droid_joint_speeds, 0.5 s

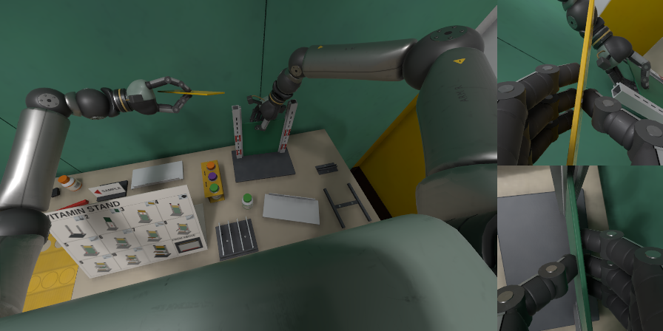R joints 97 36 -118 79 -44 18 145, 661 -178 218, 17 37 -92, 98 -13 13, 0, tips 0 -9 144, 23 6 146, 0 6 146, -23 6 146. L joints 46 33 -26 83 -67 28 69, 624 56 441, 11 -99 -9, -51 2 -86, 0, tips 0 8 144, 23 -7 146, 0 -7 146, -23 -7 146. Torso joints 923. Base. Camera 124 -15 786, 52 -12 -84, -23 -97 0

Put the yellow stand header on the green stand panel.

[0.00, 0.00, 0.00, 0.00, 0.00, 0.00, 0.00, 0.99, 0.000, -0.061, 0.033, 0.000, 0.048, 0.025, 0.000, 0.050, 0.027, 0.000, 0.050, 0.027, 0.00, 0.00, 0.00, 0.01, 0.00, 0.00, 0.00, 1.00, 0.000, 0.000, 0.000, 0.000, 0.000, 0.000, 0.000, 0.000, 0.000, 0.000, 0.000, 0.000, 0.000, 0.000, 0.000, 0.000]
